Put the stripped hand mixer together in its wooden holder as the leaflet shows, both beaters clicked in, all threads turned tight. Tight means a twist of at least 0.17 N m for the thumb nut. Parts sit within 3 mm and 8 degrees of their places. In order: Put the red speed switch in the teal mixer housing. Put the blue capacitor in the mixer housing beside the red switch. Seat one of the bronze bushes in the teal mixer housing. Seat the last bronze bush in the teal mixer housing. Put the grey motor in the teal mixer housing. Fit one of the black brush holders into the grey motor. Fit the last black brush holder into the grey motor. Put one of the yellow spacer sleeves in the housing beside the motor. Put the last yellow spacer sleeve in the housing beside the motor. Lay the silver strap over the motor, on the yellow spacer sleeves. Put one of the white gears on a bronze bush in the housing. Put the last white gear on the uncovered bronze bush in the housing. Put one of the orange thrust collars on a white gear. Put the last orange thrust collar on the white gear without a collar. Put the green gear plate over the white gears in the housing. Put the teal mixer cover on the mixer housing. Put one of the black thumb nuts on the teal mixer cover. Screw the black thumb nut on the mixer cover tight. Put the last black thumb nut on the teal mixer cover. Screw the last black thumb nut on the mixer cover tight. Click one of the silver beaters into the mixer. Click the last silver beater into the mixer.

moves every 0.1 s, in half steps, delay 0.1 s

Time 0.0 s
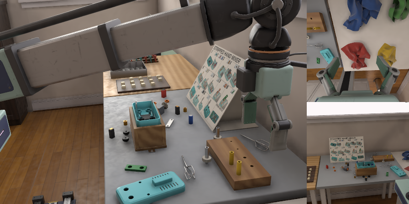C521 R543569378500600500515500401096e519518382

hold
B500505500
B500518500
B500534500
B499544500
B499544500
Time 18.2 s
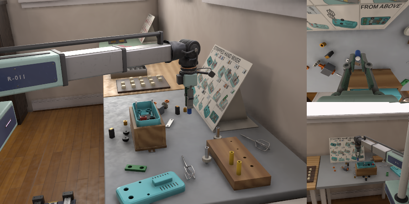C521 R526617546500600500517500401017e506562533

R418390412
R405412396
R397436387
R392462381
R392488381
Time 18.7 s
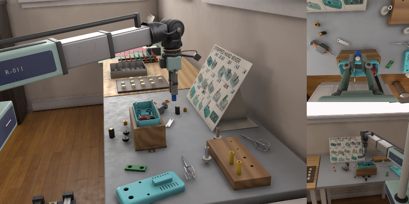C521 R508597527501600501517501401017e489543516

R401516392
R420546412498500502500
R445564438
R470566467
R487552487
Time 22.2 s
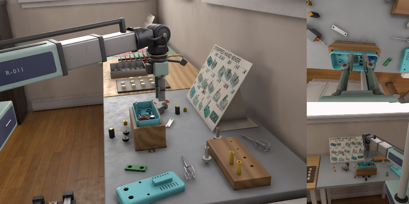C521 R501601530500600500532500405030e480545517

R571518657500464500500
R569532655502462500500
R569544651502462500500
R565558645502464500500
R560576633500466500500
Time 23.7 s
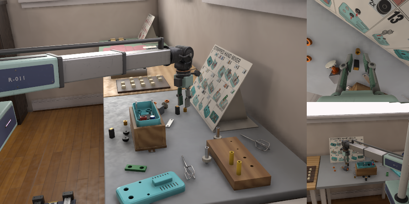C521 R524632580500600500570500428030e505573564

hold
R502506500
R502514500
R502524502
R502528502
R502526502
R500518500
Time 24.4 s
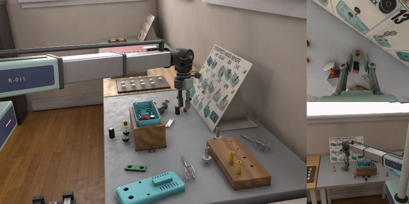C521 R524635581500600500570500428030e506576564

R500510500
hold
hold
hold
R500500500500500500478
hold
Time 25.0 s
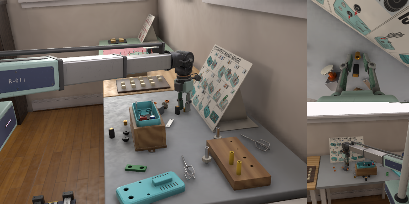C521 R524638581500600500570500428030e506578564

hold
hold
R500498500
R500486500
R498468498
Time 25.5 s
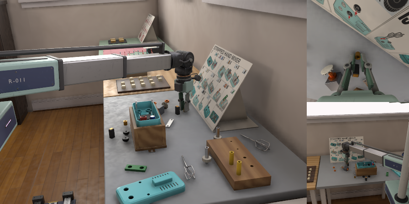C521 R524638581500600500570500428015e506578564

R489432488
R477398477
R458382456
R439382439
R422400421
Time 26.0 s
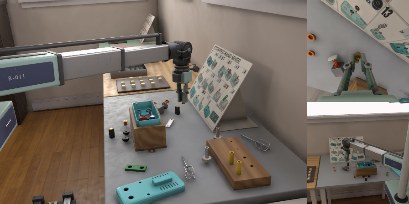C521 R521624578500600500570500428015e503565561

R412414412
R404434404
R399450398
R397468397
R399482396
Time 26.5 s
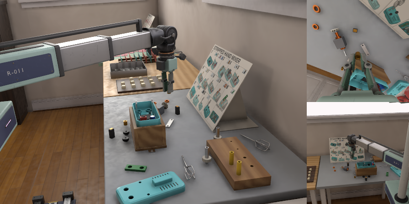C521 R504607560500600500570500428015e485551544

R408502406
R420516420
R443530445
R466536465
R485532485
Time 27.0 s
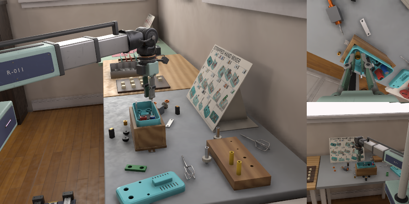C521 R485607542500600500570500428015e465552525

R496520494
hold
R500504500
hold
hold
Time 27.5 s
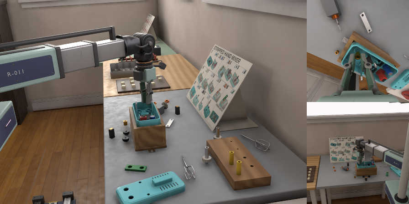C521 R484611540500600500570500428015e465554524

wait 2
R498502500
R498504502
R498508502
R500510502
R500514500
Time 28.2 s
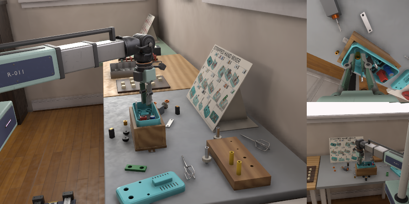C521 R484612541500600500570500428015e465555524

R500514500
R500516500
R500514500
R500514500
R500514500
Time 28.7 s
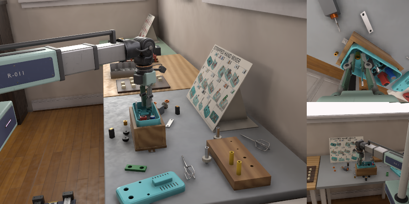C521 R484615541500600500570500428015e465558524

R500516500
R500516500
R500516500
hold
hold
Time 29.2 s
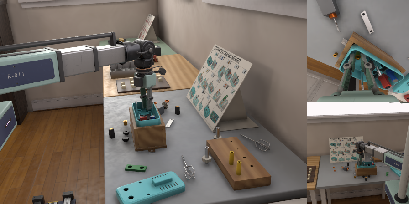C521 R484617541500600500570500428015e465559524

R500500500
hold
hold
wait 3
R500500500500498500510
R500500500500498500505
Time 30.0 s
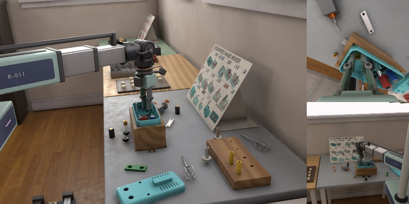C521 R484617541500600500570500428015e465559524

hold
hold
R500498500
R500492498
R500486500
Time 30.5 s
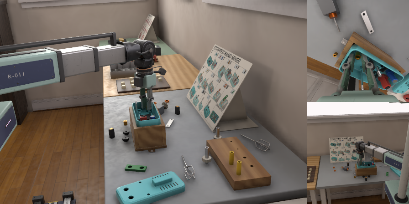C521 R484617541500600500570500429020e465559524

R502484502
R504486506500500500480
R506492508
R506498506
R504504504
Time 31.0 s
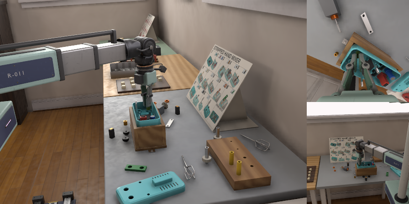C521 R484614541500600500570500429000e466557525

R502510502
R502512500
R500516500
R502520500
R500524500
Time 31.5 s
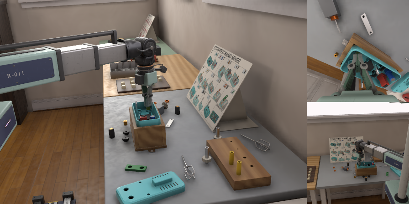C521 R485615542500600500570500429000e466558525

R500526500
R500528500
hold
R500524500
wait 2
R500516500
R500510500
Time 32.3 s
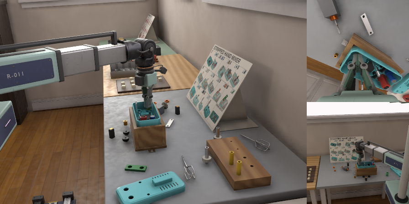C521 R485616542501600501570500429000e466559525

R500512500
R500516500
R500520500
R500524500
R500528500
R500530500
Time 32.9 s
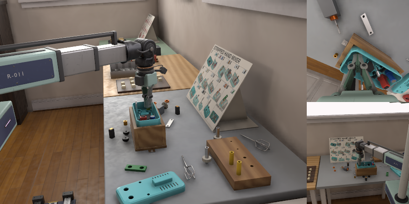C521 R485616542501600500570500429000e466559525

R500532500
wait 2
R500518500
R500504498
R500498498
R500494498498500500510
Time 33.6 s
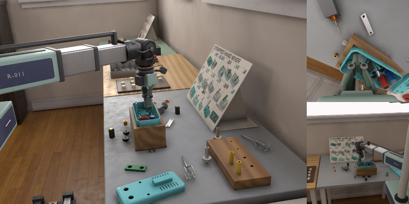C521 R485616542500600500570500429000e466559525

R498482498498500500506
R498464500500502500500
R492432504500510500500
R480402509500520500500
R455394518500530500500
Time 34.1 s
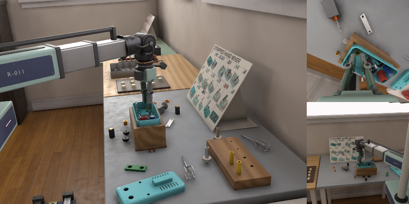C521 R484609542500600500569500427012e465554525

R427406529500540500518
R404456536500546500500
R392508543500552500500
R400562539500554500500
R415598532500554500500
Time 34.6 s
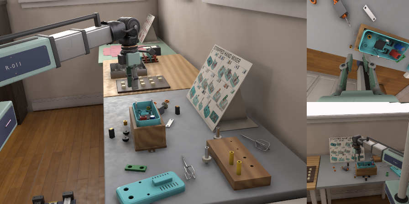C521 R468598548501600500544499410030e453542530

R439618523500550502500
R457626516500544502500
R474622509502536502500
R484610505502528500500
R492588502
